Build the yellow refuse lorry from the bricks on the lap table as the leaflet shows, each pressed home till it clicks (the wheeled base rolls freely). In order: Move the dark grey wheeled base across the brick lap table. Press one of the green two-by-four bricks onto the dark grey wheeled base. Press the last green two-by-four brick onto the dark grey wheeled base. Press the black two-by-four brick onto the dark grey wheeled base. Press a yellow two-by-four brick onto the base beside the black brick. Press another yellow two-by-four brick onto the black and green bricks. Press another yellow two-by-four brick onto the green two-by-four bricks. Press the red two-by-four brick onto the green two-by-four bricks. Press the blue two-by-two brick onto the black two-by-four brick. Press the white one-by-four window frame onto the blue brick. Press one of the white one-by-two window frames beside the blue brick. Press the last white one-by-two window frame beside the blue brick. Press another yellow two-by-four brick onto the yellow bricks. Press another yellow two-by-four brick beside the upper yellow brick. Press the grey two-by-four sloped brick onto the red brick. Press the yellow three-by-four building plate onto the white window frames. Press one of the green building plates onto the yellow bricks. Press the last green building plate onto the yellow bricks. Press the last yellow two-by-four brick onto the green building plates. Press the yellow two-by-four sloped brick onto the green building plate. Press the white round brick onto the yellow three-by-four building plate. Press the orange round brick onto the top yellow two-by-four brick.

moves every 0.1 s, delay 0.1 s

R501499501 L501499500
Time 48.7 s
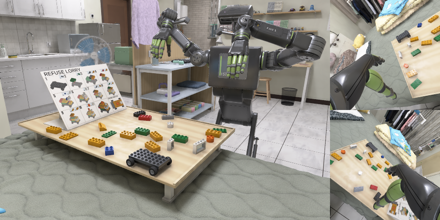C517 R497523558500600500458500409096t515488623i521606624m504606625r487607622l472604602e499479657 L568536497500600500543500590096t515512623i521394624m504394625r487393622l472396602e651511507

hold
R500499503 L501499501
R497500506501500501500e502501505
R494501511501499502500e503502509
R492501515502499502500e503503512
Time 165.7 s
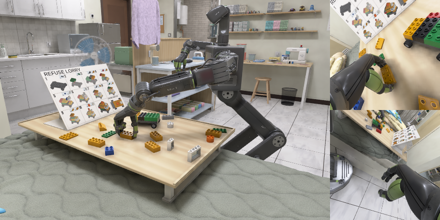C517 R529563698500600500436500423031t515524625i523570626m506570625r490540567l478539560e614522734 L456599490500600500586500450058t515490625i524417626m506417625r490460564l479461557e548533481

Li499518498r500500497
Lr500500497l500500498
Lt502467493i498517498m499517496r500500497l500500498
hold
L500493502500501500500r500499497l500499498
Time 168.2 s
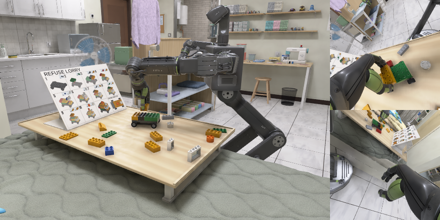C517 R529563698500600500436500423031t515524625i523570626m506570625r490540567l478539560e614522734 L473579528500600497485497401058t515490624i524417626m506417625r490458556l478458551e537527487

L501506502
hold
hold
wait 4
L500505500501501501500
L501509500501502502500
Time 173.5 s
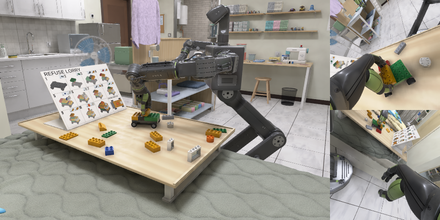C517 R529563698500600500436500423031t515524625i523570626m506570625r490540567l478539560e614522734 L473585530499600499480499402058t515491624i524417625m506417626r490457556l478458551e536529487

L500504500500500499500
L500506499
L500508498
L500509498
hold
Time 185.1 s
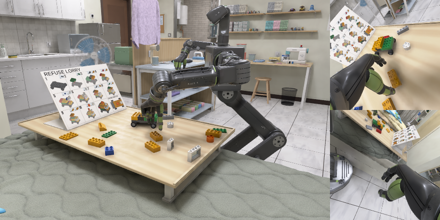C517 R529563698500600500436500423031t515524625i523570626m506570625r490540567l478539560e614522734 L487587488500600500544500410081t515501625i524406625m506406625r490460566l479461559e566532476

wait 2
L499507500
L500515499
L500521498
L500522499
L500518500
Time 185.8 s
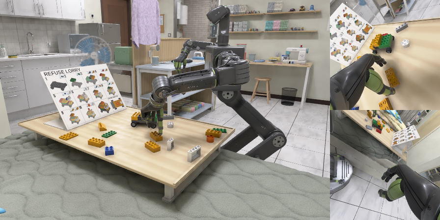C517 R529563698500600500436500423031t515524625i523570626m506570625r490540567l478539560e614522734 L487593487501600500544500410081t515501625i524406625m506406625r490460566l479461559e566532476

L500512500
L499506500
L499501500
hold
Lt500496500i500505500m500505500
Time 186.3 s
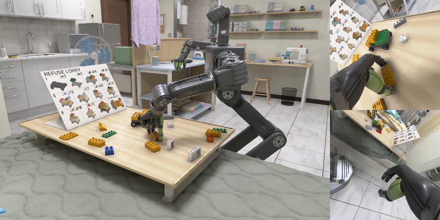C517 R529563698500600500436500423031t515524625i523570626m506570625r490540567l478539560e614522734 L487599487501600500544500410081t515501625i524406625m506406625r490460566l479461559e564533477

hold
Lt500496500i500505500m500505500
Lt499496500i500505500m500505500
Lt499496500i500505500m500505500
Lt500496500i500505500m500505500
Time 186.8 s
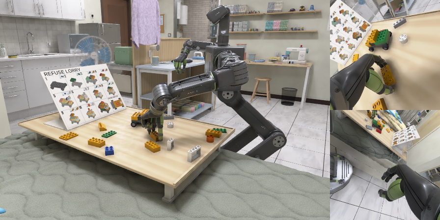C517 R529563698500600500436500423031t515524625i523570626m506570625r490540567l478539560e614522734 L487599487501600500544500410067t515496625i524413625m506413625r490460566l479461559e565533477

Lt500497500i500505500m500505500
Lt500497500i500505500m500505500
Lt500501500i500500499m500501500
Lt501488500i500504500m500504499r500499499l500500499
Lt501475497i499510499m500509498r500500497l500500497
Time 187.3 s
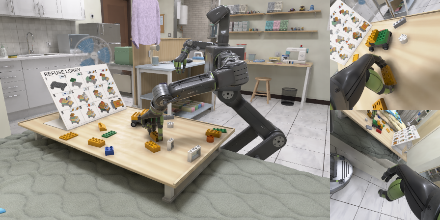C517 R529563698500600500436500423031t515524625i523570626m506570625r490540567l478539560e614522734 L487599487500600500544500410062t515494625i524418625m506418625r490460566l479461559e565533477

Lt502466495i499515499m500514497l501500497
Lt502469495i499516498m500515497r500500497
Lt502467494i499519498m499518496r500500497l501499497
Lr500500497
Lr500500497l500500498
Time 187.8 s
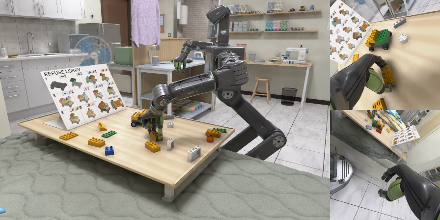C517 R529563698500600500436500423031t515524625i523570626m506570625r490540567l478539560e614522734 L487599487500600500544500410058t515491625i524418625m506418625r490460562l479461556e565533477

Li498517497r500499497l500500498
L499498501
L498489504499502500500
L498478509500504500500m500516496r499499498l500499499
L497469518500507500500
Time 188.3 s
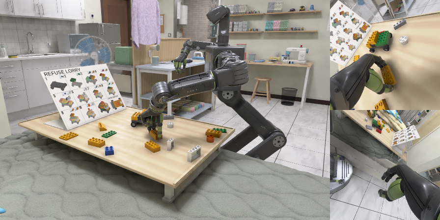C517 R529563698500600500436500423031t515524625i523570626m506570625r490540567l478539560e614522734 L486595488500600499543499410058t515492625i523419625m506419625r491459558l479460553e565533476

L495464526500511499500
L494463532500514499500r500498499l500499499e486492503
L493466534500515499500e484490504
L493470536500515499500e480489506
L494475538500516499500
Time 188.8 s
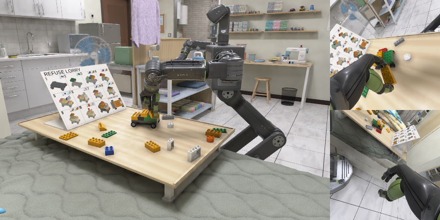C517 R529563698500600500436500423031t515524625i523570626m506570625r490540567l478539560e614521734 L484577504501600499520499402058t515491625i523419625m506419625r490457556l478459551e560529477

L494483538500517499500
L494493538500517499500
L494504536500515499500
L495512531500514499500
L496515521500510500500
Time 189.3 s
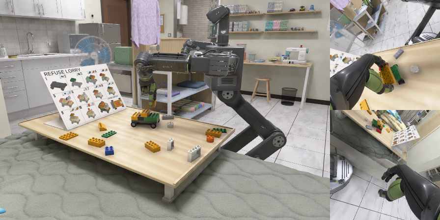C517 R529563698500600500436500423031t515524625i523570626m506570625r490540567l478539560e614522734 L482573524502600498490498401058t515491625i523419625m506419625r490457556l478458551e547526482

L498514511500505500500
L500509504
L500503501
hold
hold
hold
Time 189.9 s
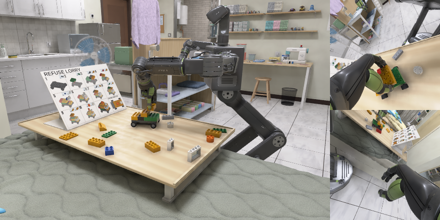C517 R529563698500600500436500423031t515524625i523570626m506570625r490540567l478539560e614522734 L481578529502600497483498402058t515491625i523419625m506419625r490457556l478458551e542527484

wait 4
L500499499
hold
hold
L500500500
hold
L500501500
L501507500500501501500
L502513500501502502500
L502514500
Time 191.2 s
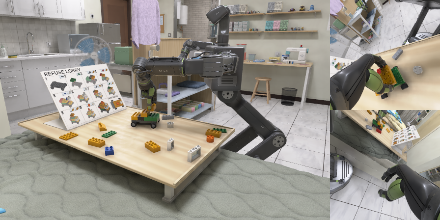C517 R529563698500600500436500423031t515524625i523570626m506570625r490540567l478539560e614522734 L481579528501600497482497402058t515491625i523419625m506419625r490457556l478458551e543528484

L501512501
L499507501
hold
hold
hold
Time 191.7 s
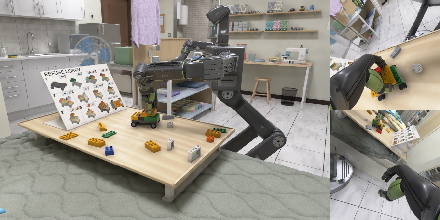C517 R529563698500600500436500423031t515524625i523570626m506570625r490540567l478539560e614522734 L481584529500600498481498402058t515491625i523419625m506419625r490457556l478458551e543529483

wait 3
L499500500
L498500500500501499500
L498501500
hold
L499501500
L500502500
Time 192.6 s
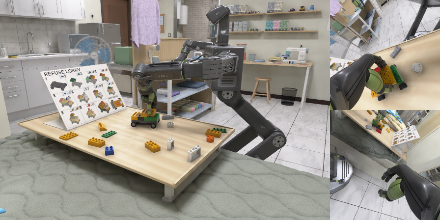C517 R529563698500600500436500423031t515524625i523570626m506570625r490540567l478539560e614522734 L481585529501600498480498402058t515491625i523419625m506419625r490457556l478458551e542530484

L500503499t501466493
L500504499
L500506499
L500508498e499497501
L500508498e500498500
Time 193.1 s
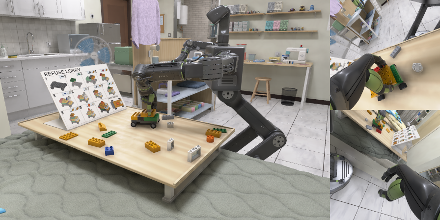C517 R529563698500600500436500423031t515524625i523570626m506570625r490540567l478539560e614522734 L481585529500600499481499402058t515492624i523419625m506419625r490457556l478458551e542530484

hold
hold
hold
hold
L500504498t500483499i500508500m500508499
L499501499t500499500i500501500m500501500
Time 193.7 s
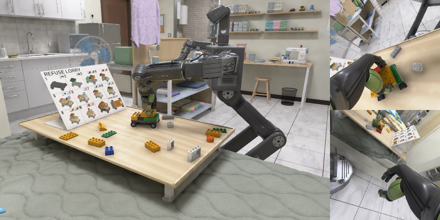C517 R529563698500600500436500423031t515524625i523570626m506570625r490540567l478539560e614522734 L481586529500600499481499402058t515492624i523419625m506419625r490457556l478458551e542529484

L499500499500500500500t500502500i500498500m500498500
Lt500504500i500496500m500496500
Lt500506500i500492500m500492500r500501502l500501501
Lt500504500i500493500m500493500r500503503l501503503
Lt500501500i500496500m500496500r500501505l501502505
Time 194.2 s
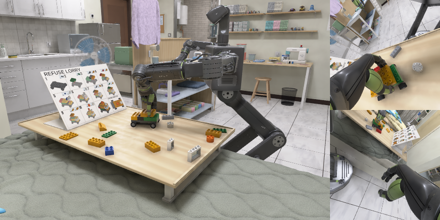C517 R529563698500600500436500423031t515524625i523570626m506570625r490540567l478539560e614522734 L481586528500600499481499402068t515497624i524414625m506414625r490457556l478459551e542529484

L500498500t500499500r500501503
L500492500t500498500r500500502l500500502
L499485500t500493500i500506500m500506500r500501506l500500504
L500484499t500487500i500512500m500512500r500501505
L500487499501500501500t500488500i500512500m500512500
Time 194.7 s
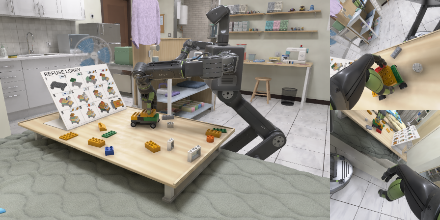C517 R529563698500600500436500423031t515524625i523570626m506570625r490540567l478539560e614522734 L481582528500600499480499402069t515495624i524411625m506411625r490460562l478461557e542528484

L501493499502499501500t500489500i500512500m500512500
L500497499t500490500i500511500m500511500
L500499499t500491500i500505500m500505500
Lt500498500i500504500m500504500
Li500501500m500501500
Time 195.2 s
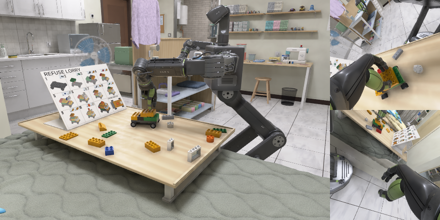C517 R529563698500600500436500423031t515524625i523570626m506570625r490540567l478539560e614522734 L481579528499600500481500402033t515478624i524429625m506430625r490460566l478461559e543528483

Lt500494499i500505499m500504499r500500499
Lt500497500i500501500m500501500r500499500
Lt500492498i500504499m500504499r500500499l500500499
Lt500501500i500498500m500499500r500500501l501500500
hold
Ll500500501
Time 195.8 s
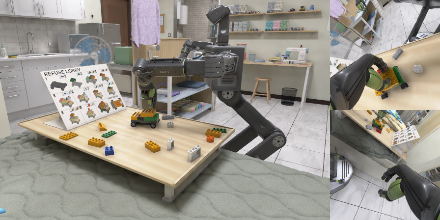C517 R529563698500600500436500423031t515524625i523570626m506570625r490540567l478539560e614522734 L481579528499600500481500402023t515472623i524434625m506434624r490460565l479461559e543528483

L500500500m500499501
L500503500
L500505500
L500506499
L500506499
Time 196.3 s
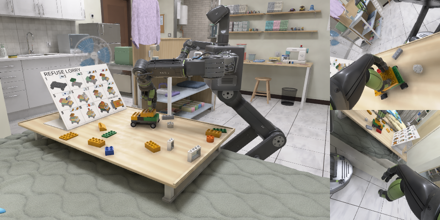C517 R529563698500600500436500423031t515524625i523570626m506570625r490540567l478539560e614522734 L481580528499600500481500402029t515475624i524431625m506431626r490460566l478461560e543528483

L500507499
L500510498t500501501i500500501
L499512498m500499500
L499514497
L500516497m500497501
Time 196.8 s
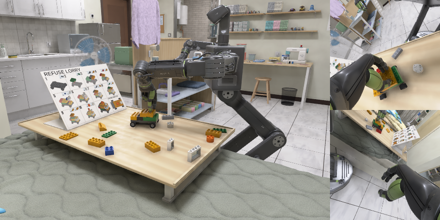C517 R529563698500600500436499423031t515524625i523570626m506570625r490540567l478539560e614522734 L481581528498600501482500402028t515475624i523432625m506433625r490460566l478461560e543529483

L500517496m500498500
L500518496
L500519495
Lm500501500
hold
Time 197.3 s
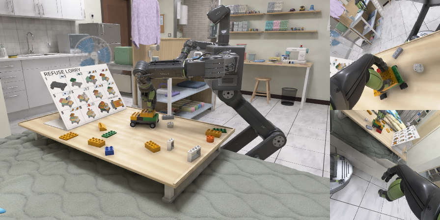C517 R529563698500600499436499423031t515524625i523570626m506570625r490540567l478539560e614522734 L480581528498600501482501402029t515475624i523432625m506430625r490460566l478461560e543529483

Lt500502501i501499501
hold
hold
hold
hold
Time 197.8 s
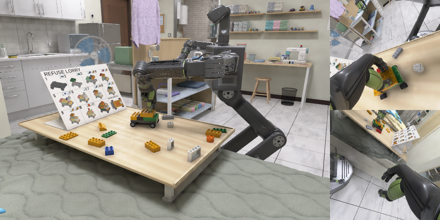C517 R529563698500600499436499423031t515524625i523570626m506570625r490540567l478539560e614522734 L480581528498600501482501402028t515474624i524431625m506431625r490460566l478461560e543529483

L501513497t500504500i500498500m500499500
L500508498
L499504498500500500500t500505500
L500500499i500497501
L501496499t500503501
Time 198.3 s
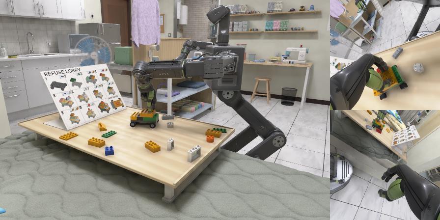C517 R529563698500600500436500423031t515524625i523570626m506570625r490540567l478539560e614522734 L480581528499600501482501402030t515476624i524431625m506431625r490460566l478461560e543529483

L500490500t500499500
L499481500t500497500i500501500e499491501
L499474500
L500474501
L500478500
